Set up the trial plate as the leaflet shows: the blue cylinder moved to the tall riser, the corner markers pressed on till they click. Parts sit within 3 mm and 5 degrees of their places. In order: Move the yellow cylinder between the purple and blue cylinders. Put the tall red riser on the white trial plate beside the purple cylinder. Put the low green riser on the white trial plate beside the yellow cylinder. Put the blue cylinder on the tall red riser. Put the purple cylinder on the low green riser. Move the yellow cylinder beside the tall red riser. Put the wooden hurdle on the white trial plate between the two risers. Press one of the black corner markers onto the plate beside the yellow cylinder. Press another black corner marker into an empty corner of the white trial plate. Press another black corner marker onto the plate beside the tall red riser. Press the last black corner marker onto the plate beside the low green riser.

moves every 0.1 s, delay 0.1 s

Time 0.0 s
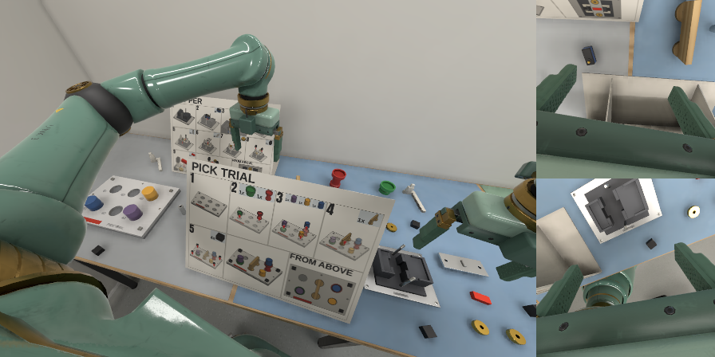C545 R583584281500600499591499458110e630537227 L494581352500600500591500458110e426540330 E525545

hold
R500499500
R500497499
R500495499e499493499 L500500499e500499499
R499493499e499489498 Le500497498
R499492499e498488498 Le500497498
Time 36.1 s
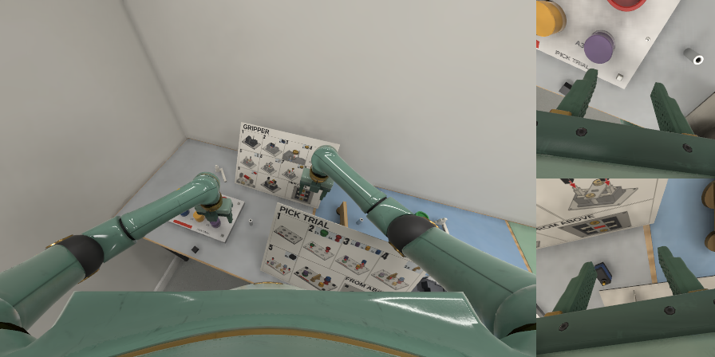C553 R546662347500600500595500467074e576599284 L457663321500600500600500493065e402599273 E500553

B487470499
B490477499
B494485500
B497493500
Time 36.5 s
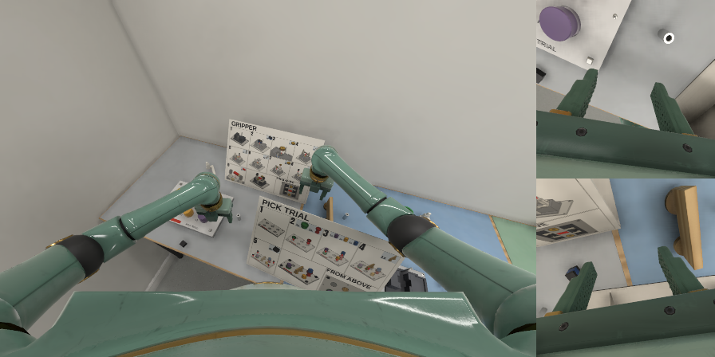C553 R546662347500600500595500467074e578599284 L457663321500600500600500493065e403599273 E500553

hold
hold
hold
hold
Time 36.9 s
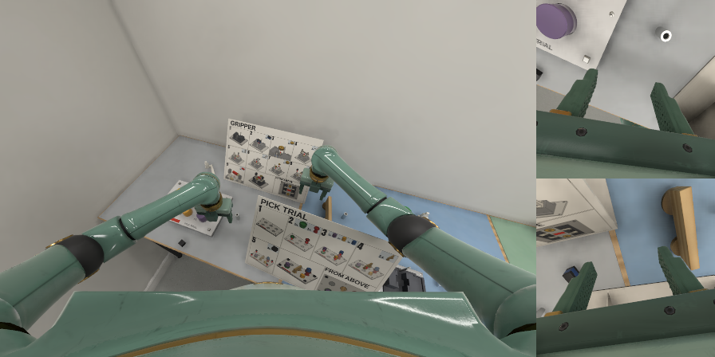C553 R546662347500600500595500467074e580599283 L457663321500600500600500493065e405599272 E500553

hold
hold
R507500499501500500500
R517501498502500499500
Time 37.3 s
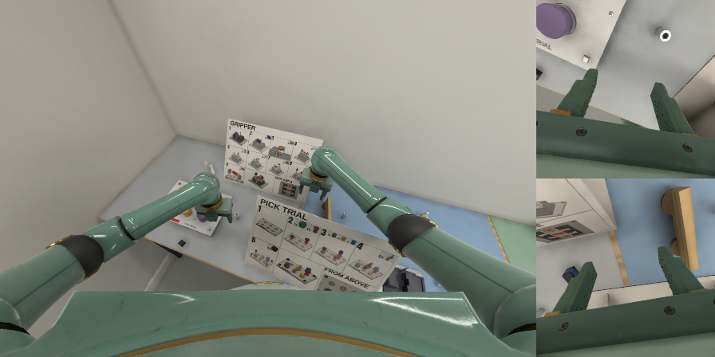C553 R547662347500600500595500468074e579599283 L457663321500600500600500493065e405599272 E500553

R531502498504500499500
R542503497505500498500
R549504496506500498500
R550504496506500498500
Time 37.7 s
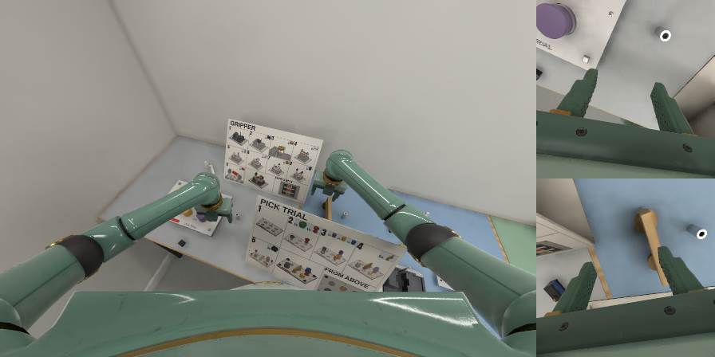C553 R561663346502600506595500468074e588600278 L457663321500600500600500493065e405599272 E500553

R551504497506500498500
R551504496506500498500
R551503496507501498500
R551503496507501498500
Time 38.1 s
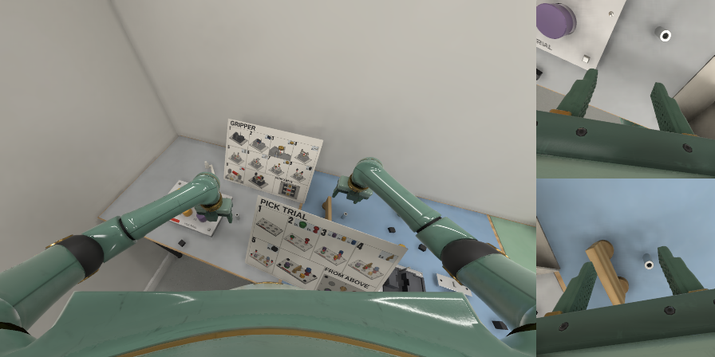C553 R584665344505599516595500468074e601598270 L457663321500600500600500493065e405599272 E500553

R552504496506500497500
R552504496506500497500
R551503496506500498500
R551503496507500498500
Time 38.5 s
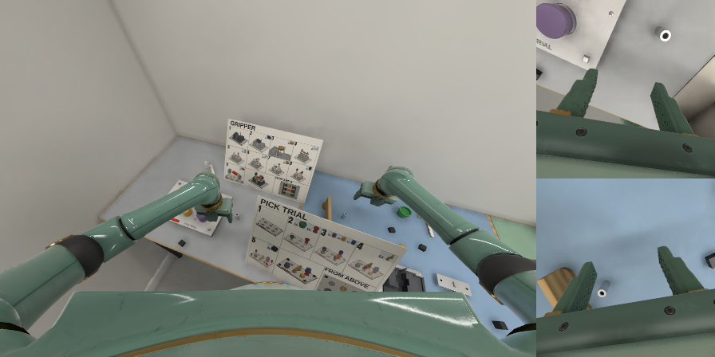C553 R606666343509597525595500467074e612595261 L457663321500600500600500493065e405599272 E500553

R551504496507500498500
R551503496506500497500
R551503496506501497500
R551503496507501498500
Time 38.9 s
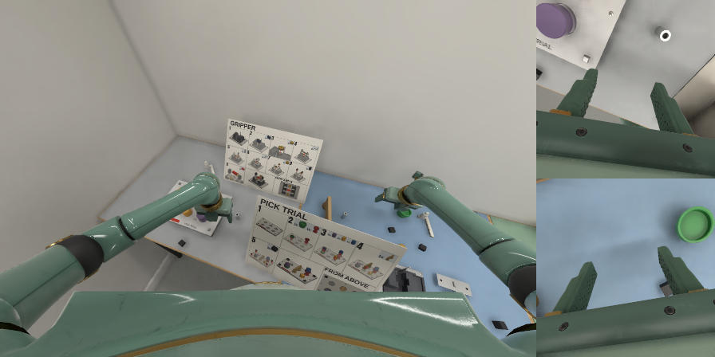C553 R628668341512593534595500468074e618591256 L457663321500600500600500493065e405599272 E500553

R549505495506500498500
R545506496506500498500
R531508498505500498500
R517510498
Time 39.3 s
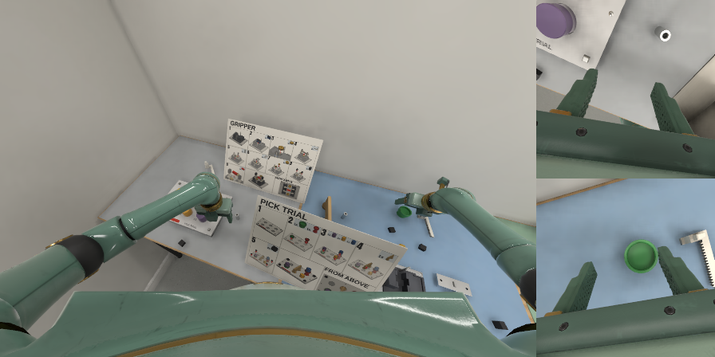C553 R649670340514590542595500468074e620589255 L457663321500600500600500493065e405599272 E500553

R506507499
hold
R500500500
hold
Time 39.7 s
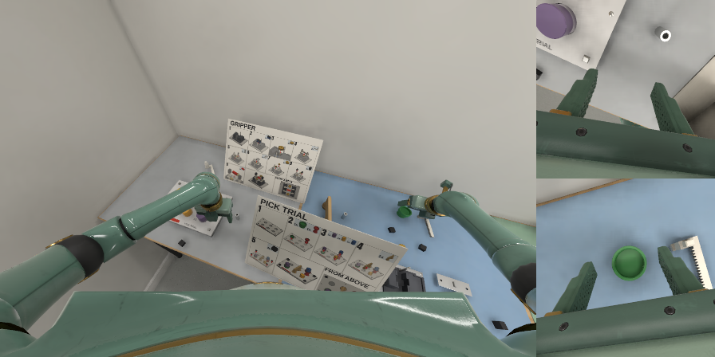C553 R652672339515589543595500468074e619590257 L457663321500600500600500493065e405599272 E500553

hold
R499505499
R499510498
R499516498
R500520498
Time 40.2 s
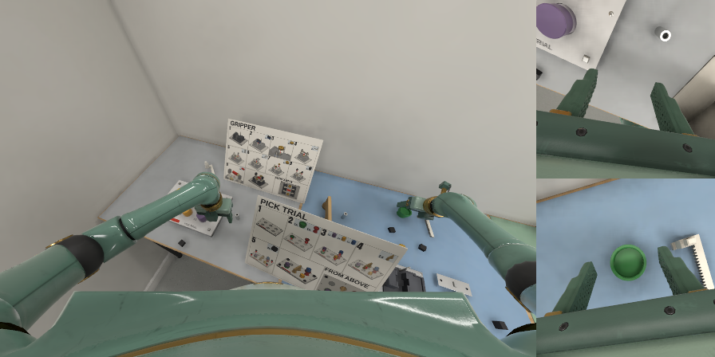C553 R652675339515589543595500468074e617591258 L457663321500600500600500493065e405599272 E500553

R500518499
R500513499
R499506499
R499501500
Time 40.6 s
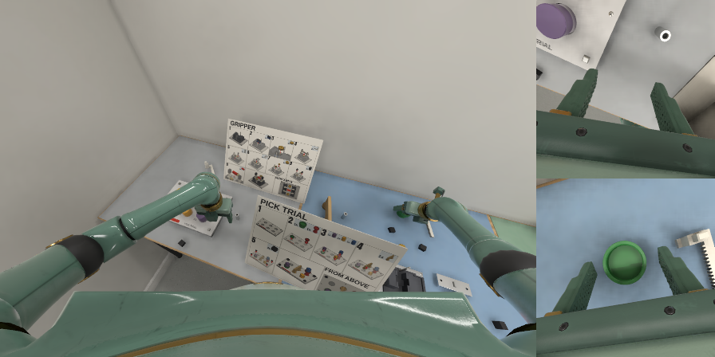C553 R652682338514589543595500468074e612593264 L457663321500600500600500493065e405599272 E500553

R500500500
hold
hold
R500499499500500500463
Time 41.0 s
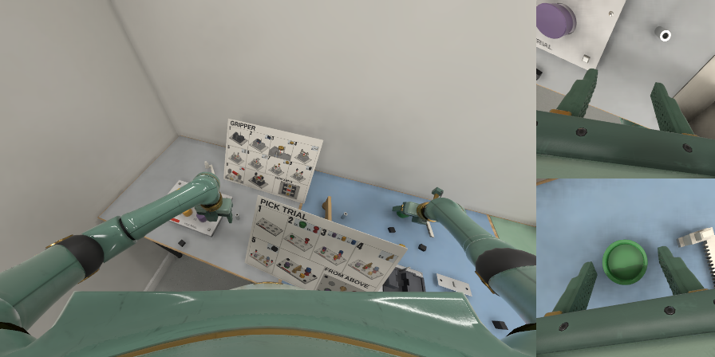C553 R652683339515589543595500468074e611593264 L457663321500600500600500493065e405599272 E500553

hold
hold
hold
R500499501
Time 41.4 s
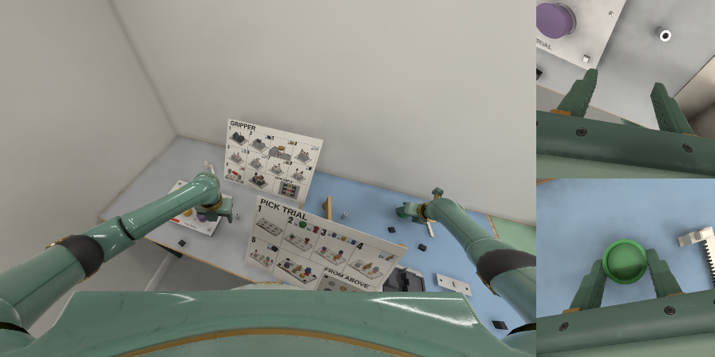C553 R652683338515589543595500468048e612593264 L457663321500600500600500493065e405599272 E500553

R500494501
R500488500
R501479498
R500473498
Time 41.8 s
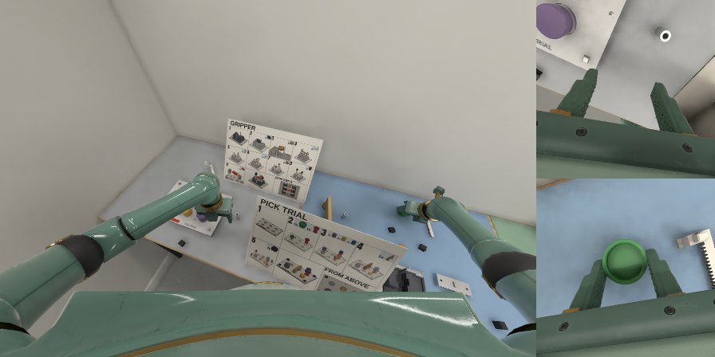C553 R652680339515589543595500468048e614593262 L457663321500600500600500493065e405599272 E500553

R500476499
R500484500
R500491500
hold
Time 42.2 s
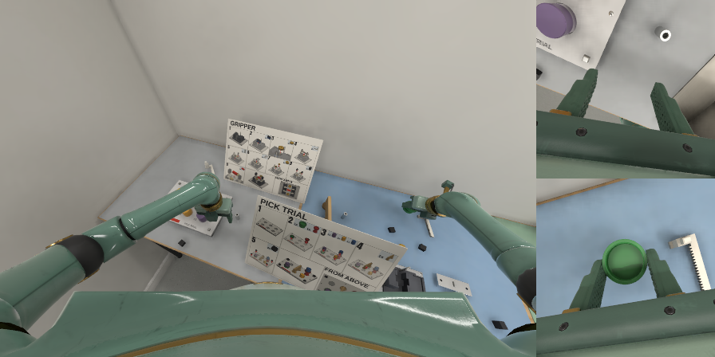C553 R652671339515589543595500468048e620589255 L457663321500600500600500493065e405599272 E500553

hold
hold
hold
L492500503
L482500507
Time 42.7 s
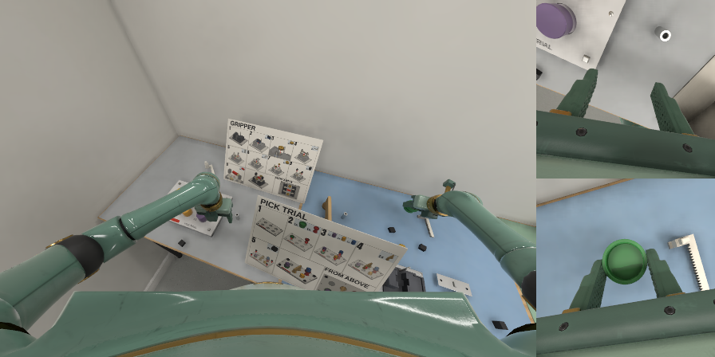C553 R652670338515589543595500468048e620588255 L457663321500600500600500493065e405599272 E500553

L468500512
L457501516
L451501519
L449501520
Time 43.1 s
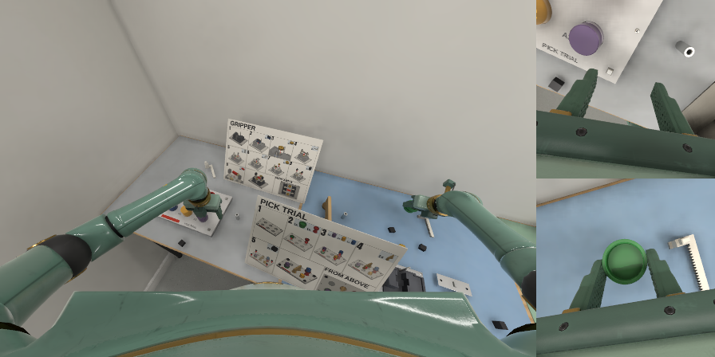C553 R652670338515589543595500468048e620588255 L444664326500600500600500493065e399596271 E500553

R500500500 L449500520
L448500520
L449501520
L449501520
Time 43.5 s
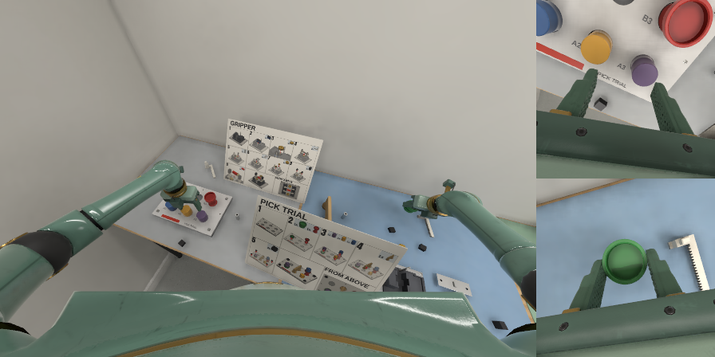C553 R652670339515589543595500468048e620588255 L422664335501600499600499493065e394591271 E500553

L450502519
L454503518
L466506513500499501500
L481509507
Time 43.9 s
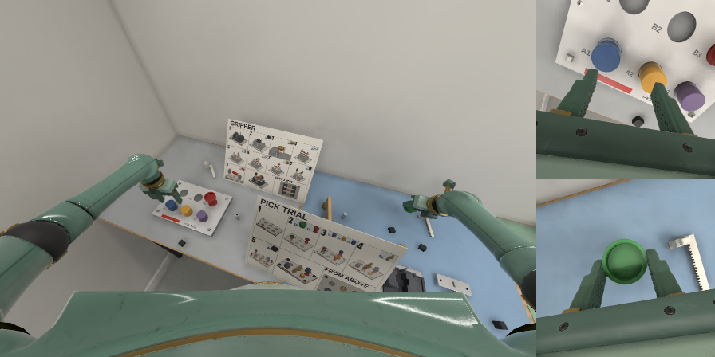C553 R652670339515589543595500468048e620588255 L400665344501600500600499493065e394588276 E500553

L492506503
L498502501
hold
hold
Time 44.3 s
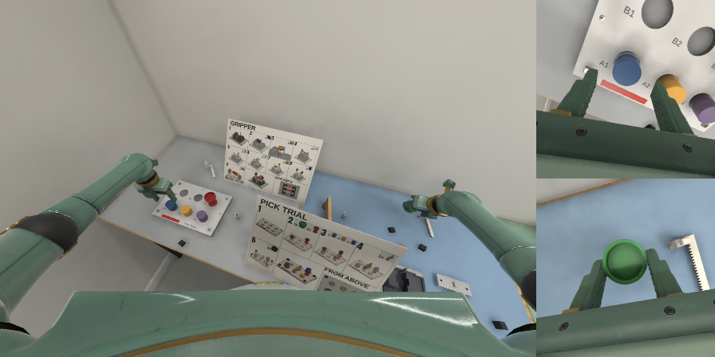C553 R652670338515589543595500468048e620588255 L395668346500600499600500493065e396587278 E500553

L501505500
L501512499501500500500
L502519499
L502522500
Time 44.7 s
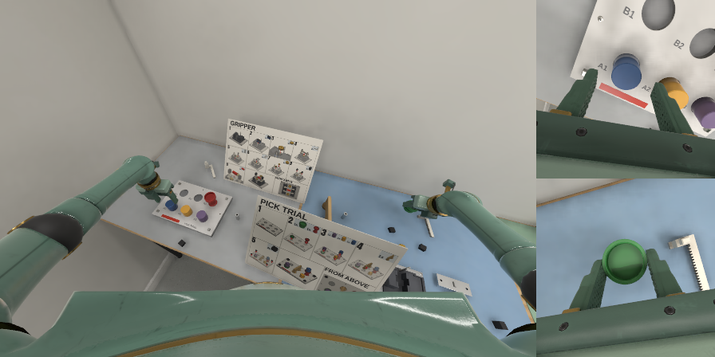C553 R652670338515589543595500468048e620588255 L395671346500600500600500493065e397588279 E500553

L501519500
L500514500
L500507500
hold
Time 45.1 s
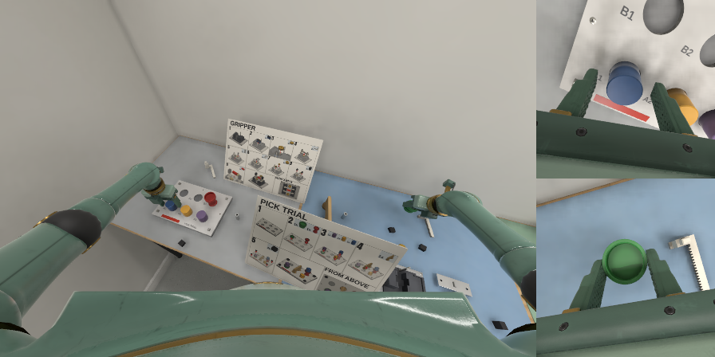C553 R652670338515589543595500468048e620588255 L396679346500600500600500494065e404590282 E500553

hold
L499500499500500500462
hold
hold
hold
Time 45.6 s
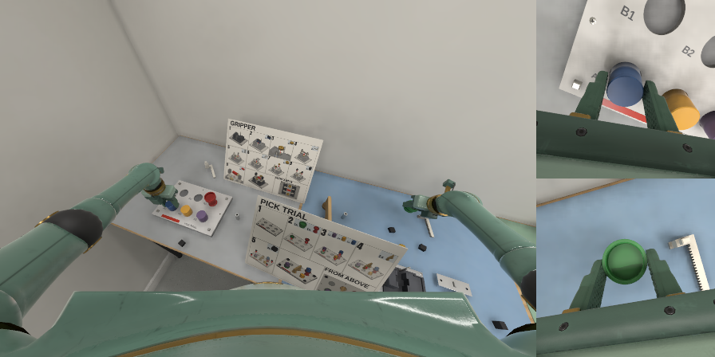C553 R652670338515589543595500468048e620588255 L396679346500600500600500494038e404590282 E500553

L500498500
L500494500
L500488500
L500479500
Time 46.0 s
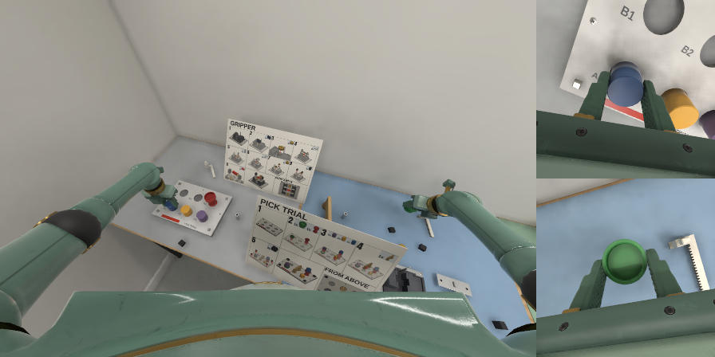C553 R652670338515589543595500468048e620589255 L396678346500600500600500493037e403590282 E500553

L500473500
L500476499
L500484499
L500492500
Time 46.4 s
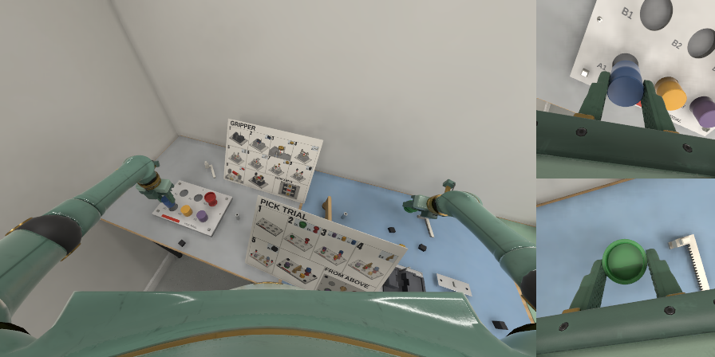C553 R652670339515589543595500468048e620588255 L396669346500600501600500493037e396588278 E500553

L500497500
hold
hold
R499491499500499500500e507492496 L505497500
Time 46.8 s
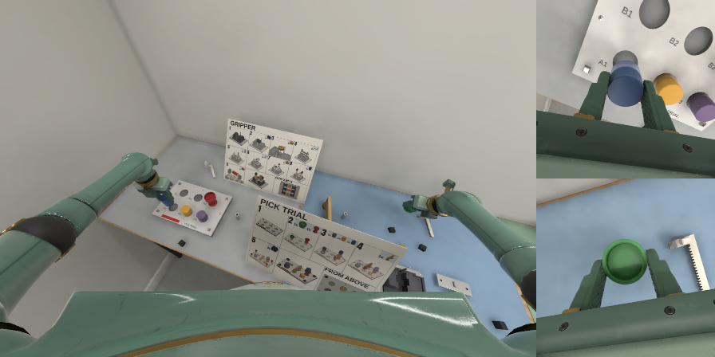C553 R652670338515589543595500468048e620589255 L396667346500600500600500493037e395588277 E500553

R498481498500497500500 L512493500
R495474496501491500500 L523487500
R489470494501485500500 L532481500
R486469492500482500500 L538478501500501500500
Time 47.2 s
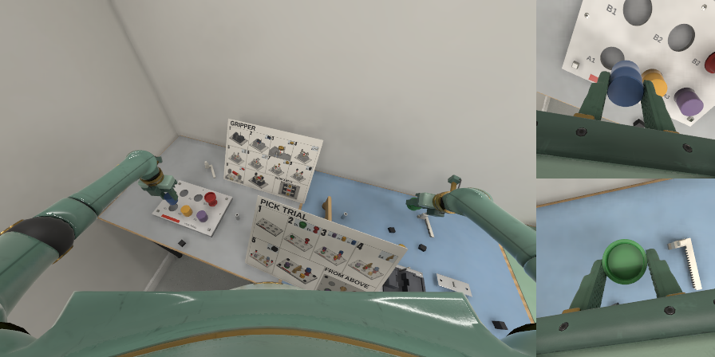C553 R650662337511589545597500477048e625584251 L403663346500600501600500493037e395588277 E500553

R486470492500481501500 L540477501
R486471492500480501500 L540479501
R486471492500480500500 L537482500
R486471492500481500500 L527490500
